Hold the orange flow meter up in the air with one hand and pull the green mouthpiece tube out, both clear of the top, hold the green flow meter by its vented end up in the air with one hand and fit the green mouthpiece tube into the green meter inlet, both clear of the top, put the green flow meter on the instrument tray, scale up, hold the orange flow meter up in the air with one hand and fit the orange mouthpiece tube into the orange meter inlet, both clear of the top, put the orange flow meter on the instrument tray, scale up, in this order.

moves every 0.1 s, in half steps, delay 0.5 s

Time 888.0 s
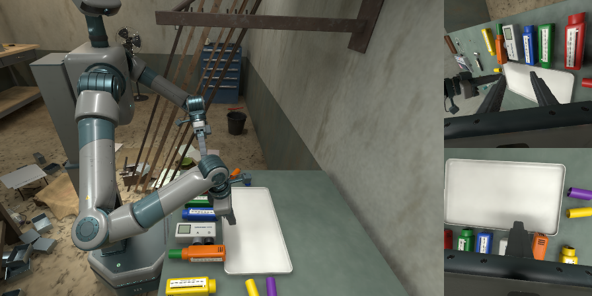C533 R515662379527596512499513401000e422629347 L489641429520572434499567574056e461625550

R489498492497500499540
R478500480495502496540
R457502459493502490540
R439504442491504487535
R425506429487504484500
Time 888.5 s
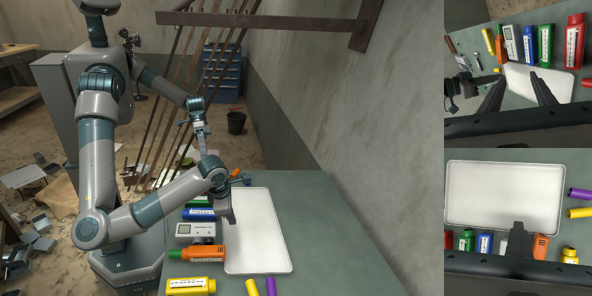C533 R515663379527595513499513401000e422630347 L489641429520573434499567574056e461625550

R421506427486504483500
R433506436488504486500
R449504453490502490500
R470502471
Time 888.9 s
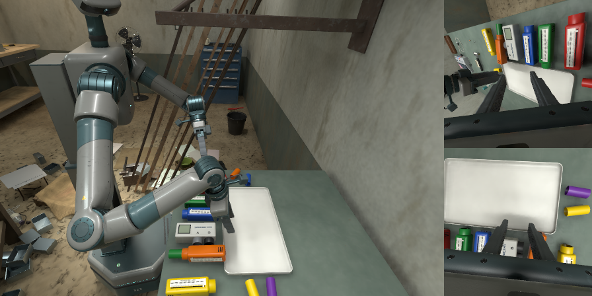C533 R512663375530595510499511401061e413630345 L489641429520572434499567574056e461625550

hold
hold
hold
hold
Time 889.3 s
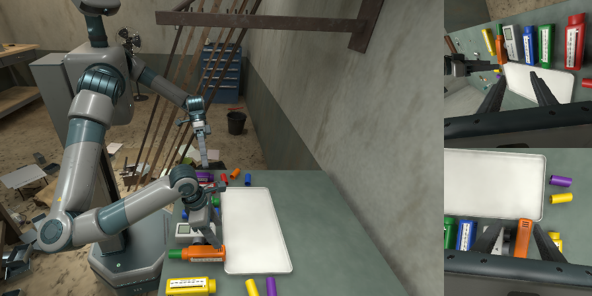C533 R500664364538592504497505400072e395632346 L489641429520572434499567574056e461625551

R501506502500502500490
R506516503
R514538504
R523556504
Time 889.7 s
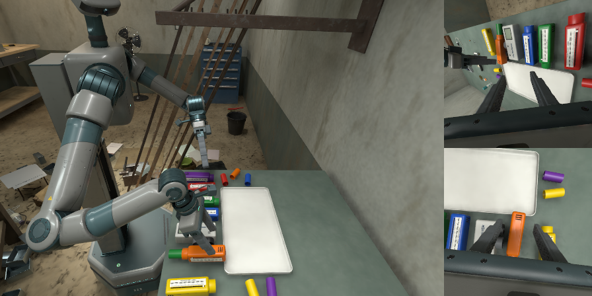C533 R498665362540592502497503400072e393632347 L489641429520573434499567574056e461625551

R526572502
R529576503
R526568502502502499500e516530525
R520554503
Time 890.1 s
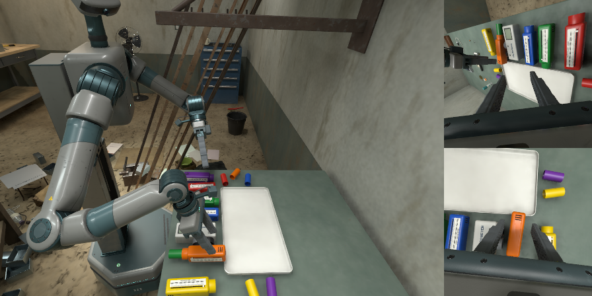C533 R499667362540592501497503400062e393633347 L489641429520572434499567574056e461625550

R514534504
R508520502
hold
hold
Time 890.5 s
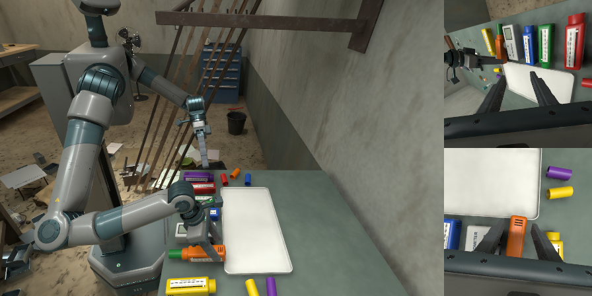C533 R504679362539592502496503400062e395637350 L489641429520573434499567574056e461625550

hold
hold
R498498501500500500460
R498498501500500500460
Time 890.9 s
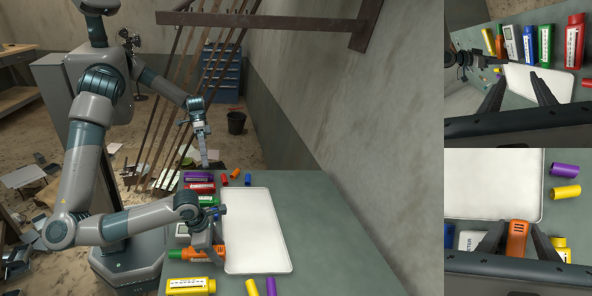C533 R506684362539592502496504400062e396639352 L489641429520573434499567574056e461625550

R498498501500500500460
R498498501500500500490
R498498501500500500490
R498498501500500500490
hold
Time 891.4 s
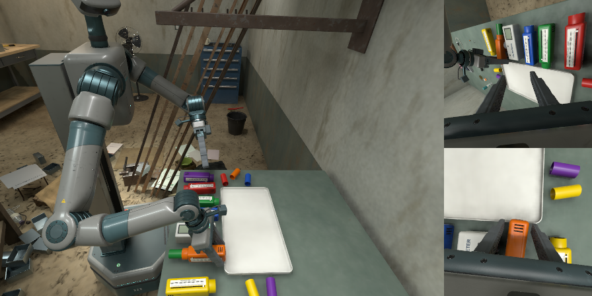C533 R506684362539592502496504400040e396639353 L489641429520572434499567574056e461625550

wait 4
R496484502 L496502497501502497500
R496468502 L496508493503504496500
R498438501 L496516489506506494500
R499414503 L498524483508508493500
R504398511503500501500 L497528479509508491500
R510394527506500503500 L499530478510510490500
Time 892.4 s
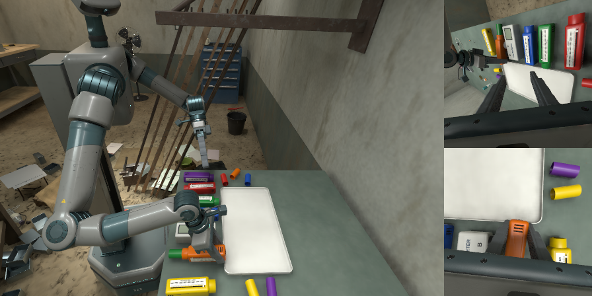C533 R506684362539592502496504400039e396639352 L489641429520573434499567574056e461625550

R525410550511502503500 L501526481509508491500
R537434573515502506500 L501520486508506493500
R551458598515502506500e599498510
R558474612516502505500e606508524
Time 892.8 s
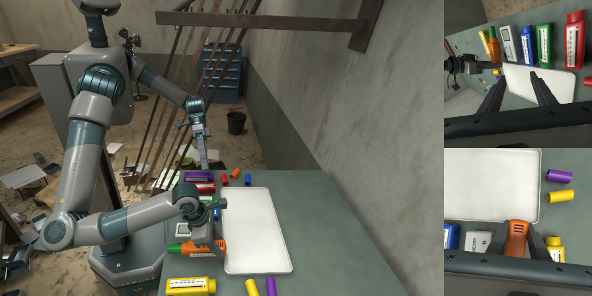C533 R506673362540592502496504400039e399636349 L489644426520574436504565576056e462624548

R564482622516502505500e610516536
R566486626517502507500e611518545
R567488627516502505500e611520553
R566488626516502505500e606508549
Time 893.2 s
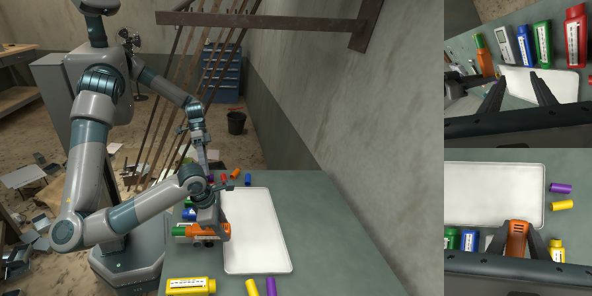C533 R511661372537593507494510401039e411632347 L489648423521576439510561579056e463623545

R563488620516502505500e596496539
R556488608515502503500e585496540
R542490586513502502500
R529492562510502501500
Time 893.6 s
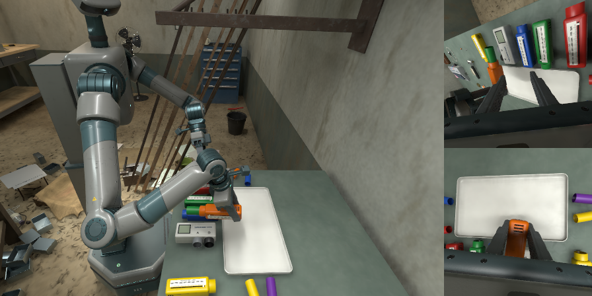C533 R522660391534593515492518402039e428635353 L490649423521576439510560579056e463623544

R516494537
R507494517
hold
hold
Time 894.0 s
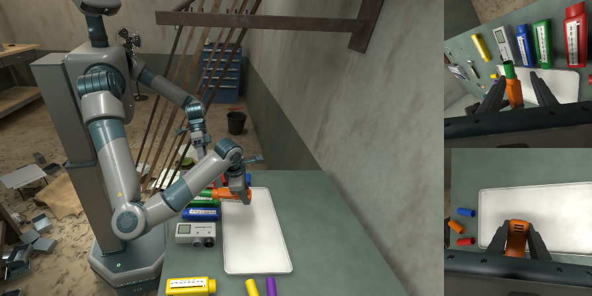C533 R532658409532592521490526404039e443635360 L490649423521576439510560579056e463623544

hold
L500506496
L502516487499502498500
L505532477
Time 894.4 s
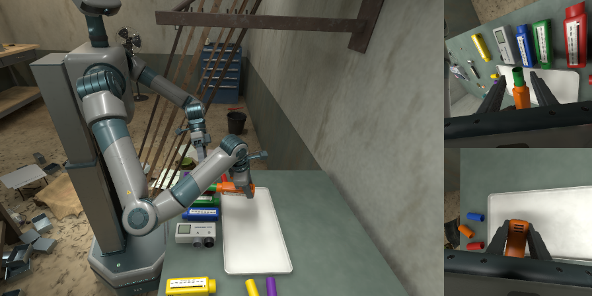C533 R534658413532592524490528405039e446635362 L490649423521576439510560579056e463623544

L510542467
L509546463
L508542464
L506532474
L505520484
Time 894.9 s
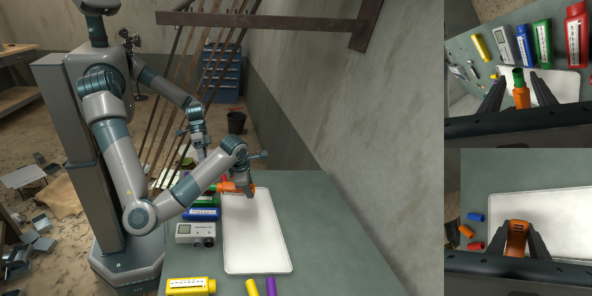C533 R534658413532592524490528405039e446635363 L490651422521576439510561579056e462624543

Le493508488
hold
hold
L498498501500502500460
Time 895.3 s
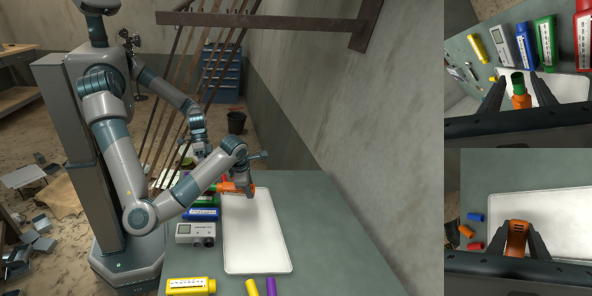C533 R534658413532592524490528405039e446635362 L492658416520576439511561579056e461626538

L498498501500502500460
L498498501500500500460
L496498502500500500471
hold
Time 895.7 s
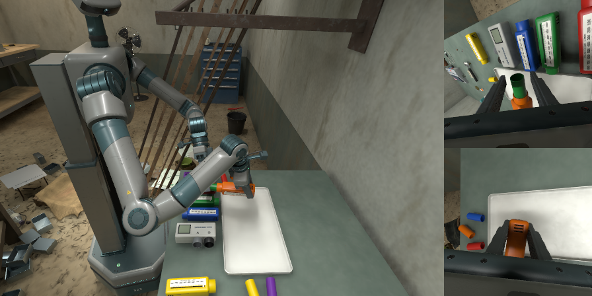C533 R534658413532592524490528405039e446635362 L493660415521576438511561579056e460627537

hold
hold
hold
L492498502
L486498503
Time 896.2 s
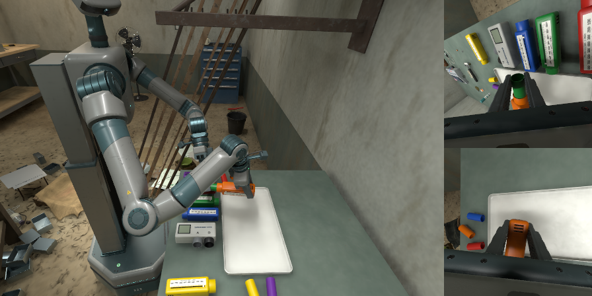C533 R534658413532592524490528405039e446635362 L493660415520576438511561579029e460626537

L477498503
L466498505
L457498505
L453498505
L457498505
L463498504
L475498504
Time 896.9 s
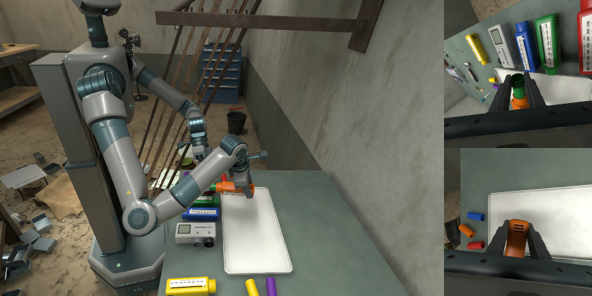C533 R533658413531592524489528405039e446636363 L491660415521576438511561579029e460627538

L486498503
L492498502
hold
hold
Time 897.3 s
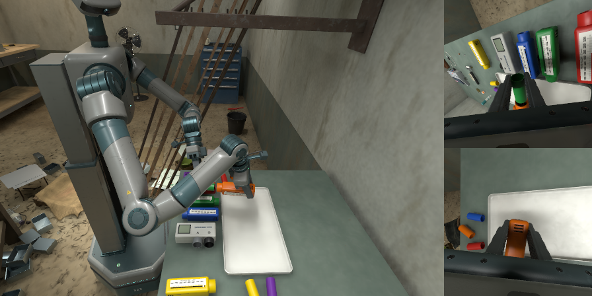C533 R534658413532592524490528405039e446635362 L484660416520576438511561579029e458629539

hold
R490498490498498501500 L502496504499496503500
R481502474496498500500 L506494506497492506500
R465506444494496501500 L515490510495484512500
R448508417489492501500 L521486514494476519500
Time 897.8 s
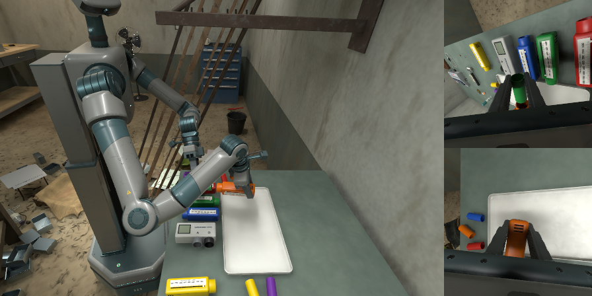C533 R534658413532592524490528405039e446635363 L483660416520576438511561579029e458629539

R435510392487490500500 L530482518495470523500e493510495
R425512379483488502500 L534482520495466528500
R423514371483488502500e402462433 L538480520493464529500
R422514369481488503500e400464441 L539480522492462532500
R421514368481488503500 L539480522492462532500
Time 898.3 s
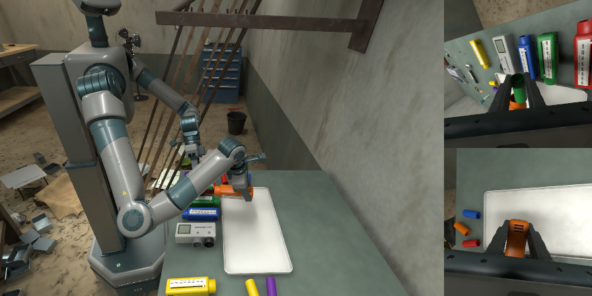C533 R530659406531593522491525404039e440633357 L485659417520576438502563578029e457630539

R421514368480488502500 L539480522492460532500
R423518371480488502500 L539478522492460532500
R428528380480490502500 L539478522492462532500
R440552403483490502500 L537478523493462529500
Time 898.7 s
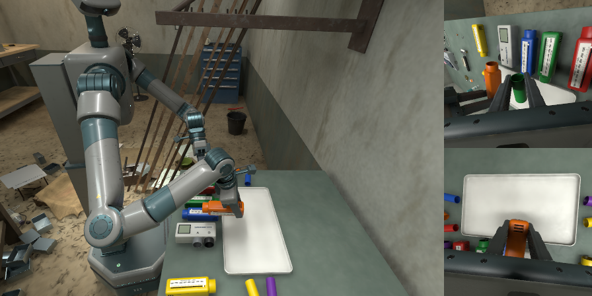C533 R517662383529594515499516401039e425628346 L491656420519577439474564573029e456632538

R455576426485492501500 L539480522493462529500
R472596456488494502500 L539480522493462529500e498500483
R483602477 L539480522492462532500
R492588493 L537480521493464529500
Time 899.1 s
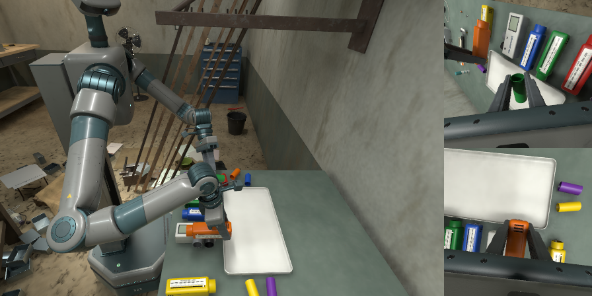C533 R507665365528596509505508400039e408623340 L497653423518578440451560563029e456632537

R496568500 L533480519494466526500
R496542502 L524484514495474521500
R498522501 L516488512497480515500e511488499
R498510501 Le511488503
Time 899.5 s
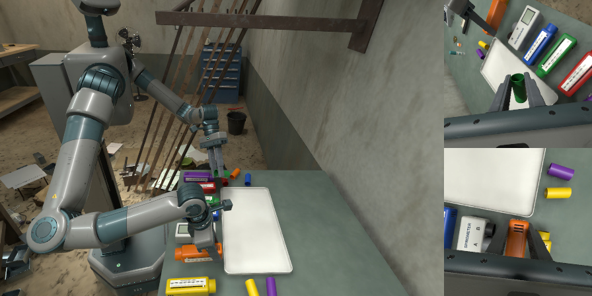C533 R502678356527596503508501400039e400626341 L504650427518579441430552549029e456632536

L503496505
L502496504498498501500
hold
L498498501
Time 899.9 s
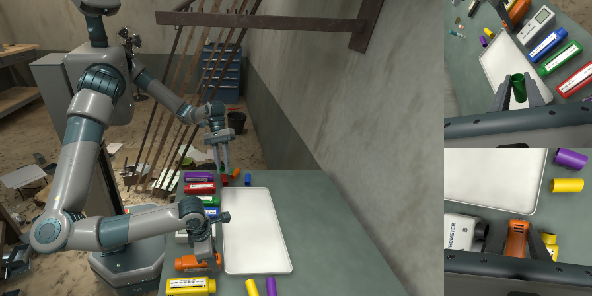C533 R501688356527596502508500400039e399629344 L508648429517579441417544535029e457631534

hold
R498498501501500497523
hold
hold
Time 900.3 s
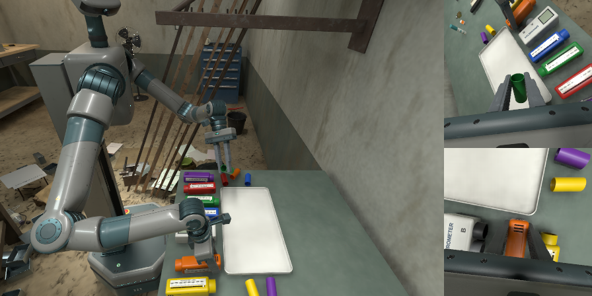C533 R501688356526596502508500400039e399629344 L509647429517579441415542533029e457630535

hold
hold
hold
R496490502 L502496504499496503500
R494482501 L506494506499492507500
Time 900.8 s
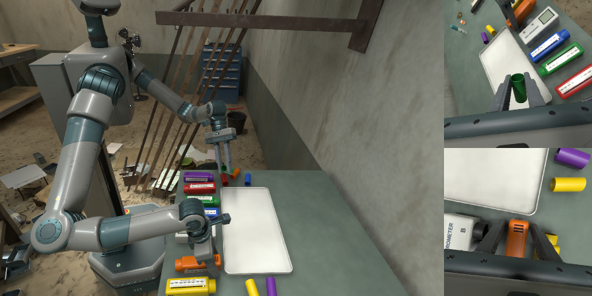C533 R501689355527596503509500400062e399629344 L509648429517579441415542532029e457630535

R489468501e498494496 L515488510498484513500
R485454501e496488493 L521484514494478519500
R479438503499500503500e498482488 L530482518493470524500e512482498
R474426503499500503505 L534482520493466529500e521472505
R472422511499500507500 L537480521494462531500e523470504
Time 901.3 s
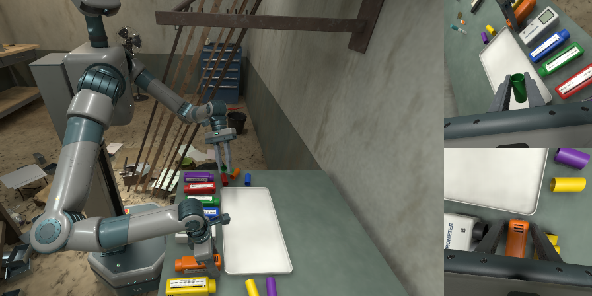C533 R501688356527596503508500400062e398629344 L509648429517579441415542532029e457630535

R469428523499500510500 L539478522492462532500
R469442540499500514500 L539478522492462532500e519472501
R469458556498502517500 L539478522492462532500e522468506
R469474574499502519500 L539478522493462529500e521468505
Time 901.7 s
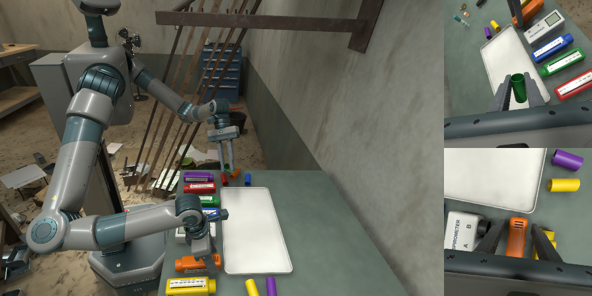C533 R499681356527596503508500400062e397626342 L513646431516579441408533520029e459628535

R470486587500502521500e557468483 L537478523493462529500
R469494594500502521500e565454476 L537478521492462532500
R469498599500502521500e575438471 L537476521492460532500
R468500600500502521500e581434474 L538478520492460532500e518470495
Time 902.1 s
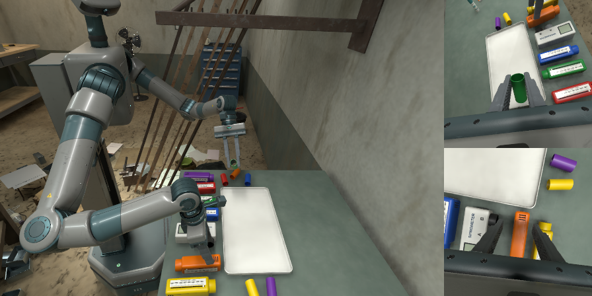C533 R495670359522598502508500400067e400622339 L520643434514579441401516499029e462623535

R469500601501502522500e591434480 L538478520492462532500e521462505
R466498601501502522500e595446491 L539478522493462529500e521460505
R466498601501504522500e592480509 L537478523491462530500
R466498601502504520500e588502523 L538478520491462530500
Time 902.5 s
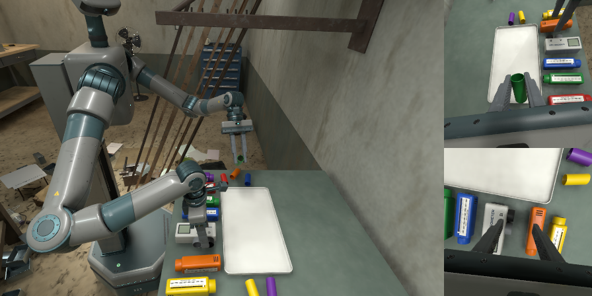C533 R490668373511599501507500400067e409616336 L526640438513579440403499478029e464620535

R469498601502504520500e589518534 L537478521492462532500
R469498601502502520500e590522540 L537478518492462532500e518462495
R470496600500502521500e589526547 L538476520494460531500e522454502
R472496599500502521500e587526551 L539476522494460531500e520454503
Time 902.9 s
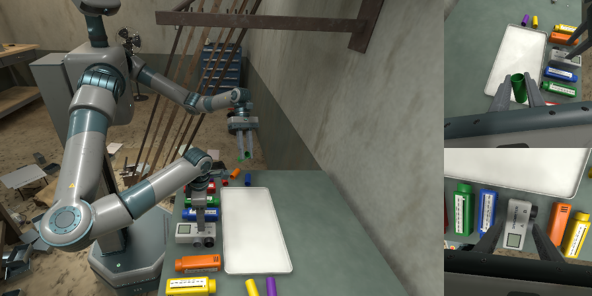C533 R486669388500600500506500400067e423608334 L533637441512579440411481458029e467614536

R472496595500502521500e583522553 L537478523493462529500
R473496585501502518500e573516547 L535480522491464530500
R477496571501502515500e561510542 L533480519492468527500
R481498553e546504530 L526484515495474521500
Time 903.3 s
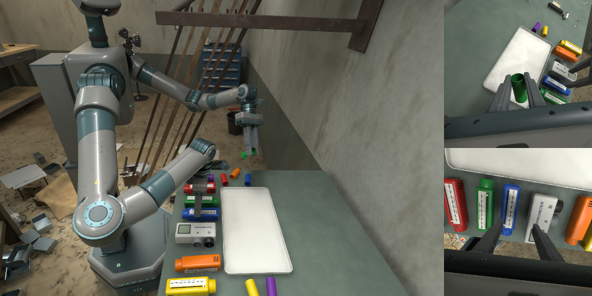C533 R481669404489599499504500400067e437611340 L539633444511578438427464442029e470610535

R486498537501500506500e532502521 L516488509497480515500
R491498521500500504500e520500512 L508490507
hold
hold
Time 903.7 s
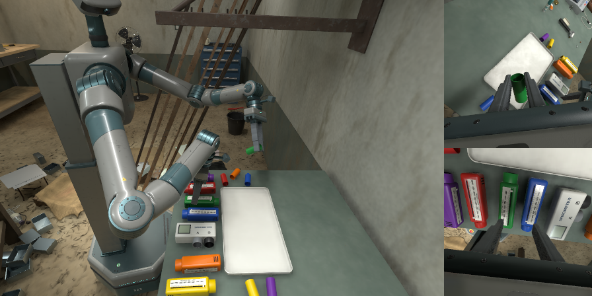C533 R477669418478598499502500400067e450614348 L546630447510577437447451431029e472604535

L496498502
hold
hold
R495508503500500500489
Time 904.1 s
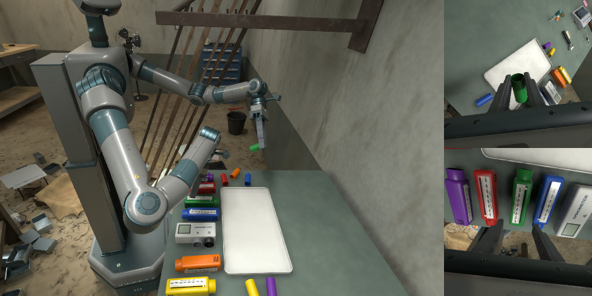C533 R475669424474597499502500400067e454614350 L549629448510577437459446427029e473602534

R492520502e499492494
R485542501e495490491
R482560501
R477574499
R475580500
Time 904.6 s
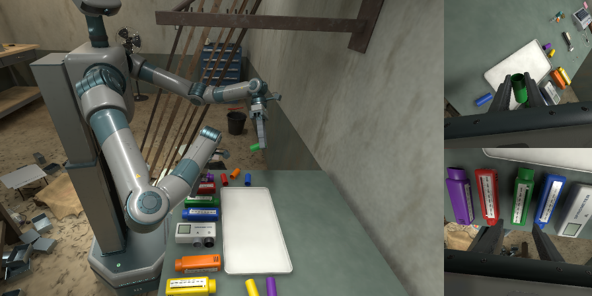C533 R475669424474597499502500400056e454614350 L549629448510577437460445427029e473602534

R478570501
R482556501
R487538500501500497500
R491524500
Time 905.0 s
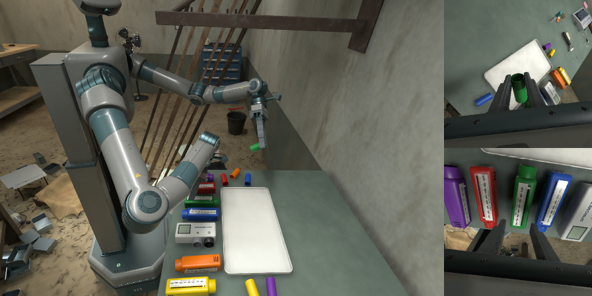C533 R473677424474596499502500400056e452614349 L549629448510577437460445427029e473602534

hold
hold
hold
hold
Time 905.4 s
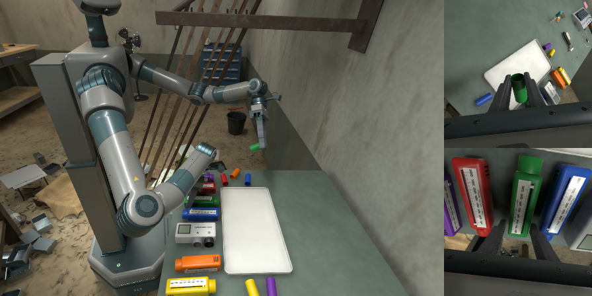C533 R470687424474596499502500400056e449617349 L549629448510577437460445427029e473602534

R498498501500500500460
R498498501500500500460
R498498501500500500460
R498498501500500500490
R496498502500500500490
R496498502500500500490
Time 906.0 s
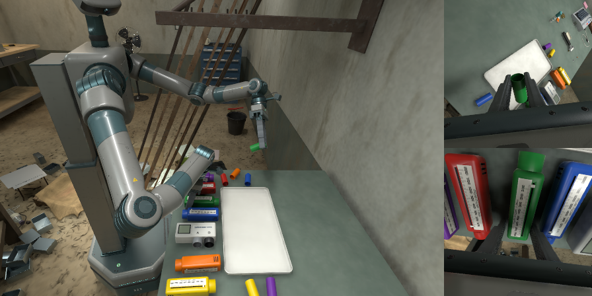C533 R470689424474597500502500400056e448618349 L549629448510577437460445427029e473602534

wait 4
R498486501 L500500496501502502500
R498470501 L503504489502502504500
R500444500499500498500 L501510481504506507500
R501420502501500497500 L496516480505506509500
R507402508504500491500 L489522479506508511500e509452461
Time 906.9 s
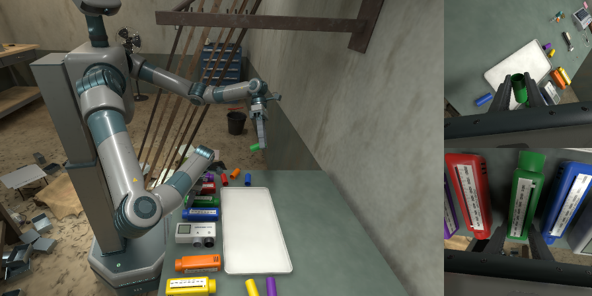C533 R469689424474597500502500400044e448618349 L549629448510577437460445427029e473602534

R516396516508502485500 L482524483506508511500e508456468
R533408535512502475500 L478520489505508509500e505468475
R553426551514502467500 L476514497504506507500
R574448569517502461500 L480508502
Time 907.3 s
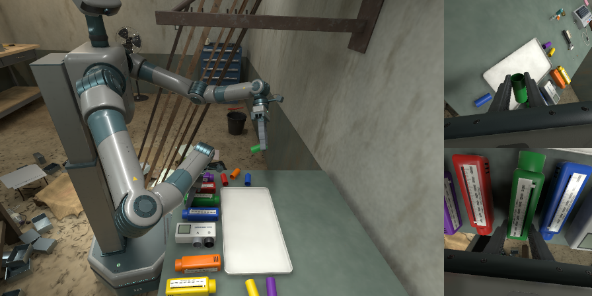C533 R470683424475597500502500400044e449615348 L550630446506578438460445427029e474598530

R591464583518502458500
R600474591520504457500
R602476592520504457500
R598476583518504458500
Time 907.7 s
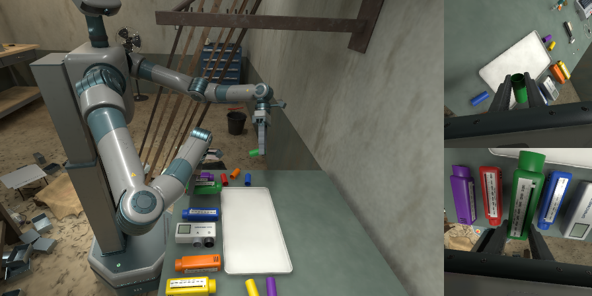C533 R474668428486599505502505400044e452610347 L547634443499580440460445427029e474593526

R588474573517502461500
R569476551513502470500
R550480534511502478500
R527486517
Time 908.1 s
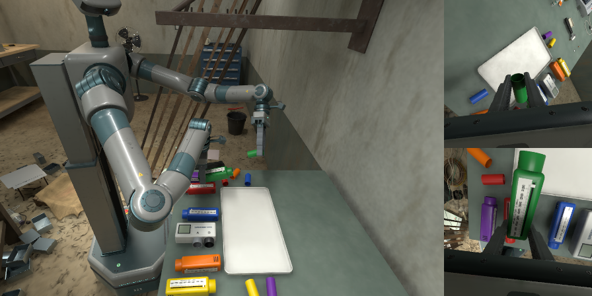C533 R489663441508599515502515401044e457616353 L546635443498581441460445427029e474594526

R512492509502500492500
hold
hold
hold
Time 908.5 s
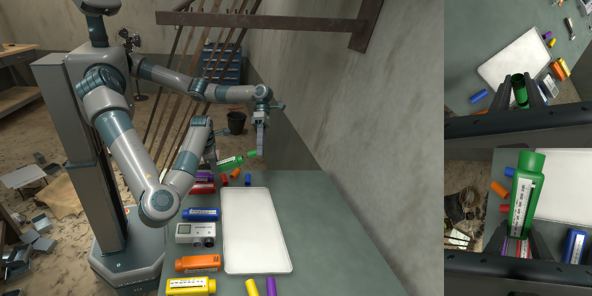C533 R502660451525594523504522403044e460620358 L546635443498581441459445427029e474594526

L489502504
L482506505
L478508505
L481506503
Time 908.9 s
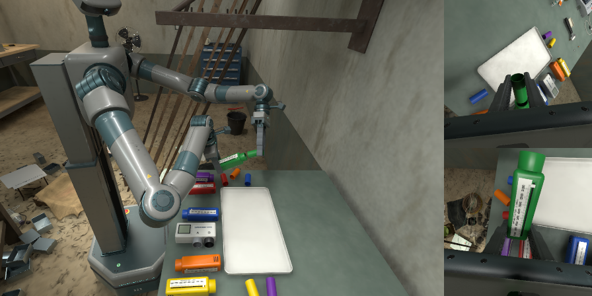C533 R504659452528593524505523403044e460620359 L546635443498581441459445427029e474594526

L485504501499500498500
L489502501497498495500
L490500503495494491500
L492498507492490486500
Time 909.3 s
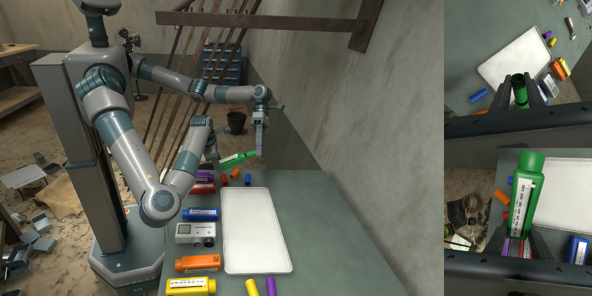C533 R504659452528593524505523403044e460620359 L544636444498581441460445427029e474596528

L490494507491490487500
L490494507492490489500
R498496501 L489496506493494492500
L489498504
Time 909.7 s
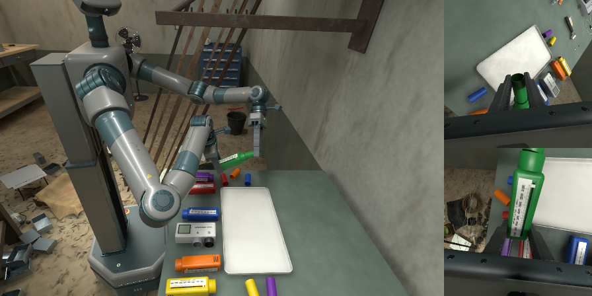C533 R504659452528593524505523403044e460620359 L543637444501580440459446427029e473601531

hold
hold
hold
hold
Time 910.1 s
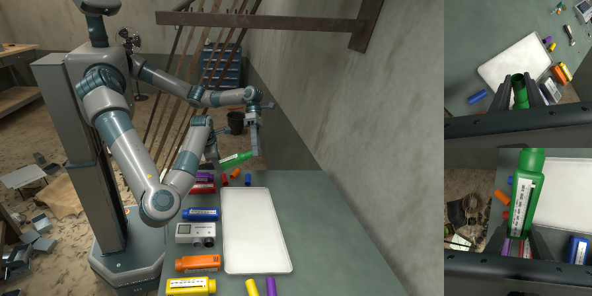C533 R504659452528593524505523403044e460620359 L542636445510577437459445427029e470608537

L489502504
L484506504
L477510503
L472512504
L472512504
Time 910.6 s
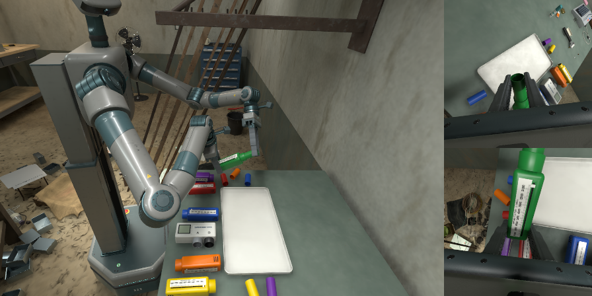C533 R503659452528593524505523403044e459620359 L542636445511576436459445427029e470610538

L471512502
L474510503
L480508502
hold
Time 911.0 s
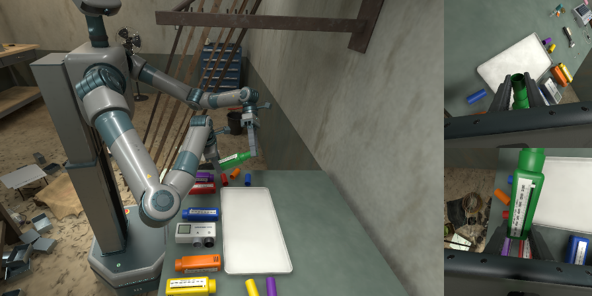C533 R503659452528593524505523403044e459620359 L540637445512576436459445427029e469612540

hold
L493502499
L499496498
L505492497
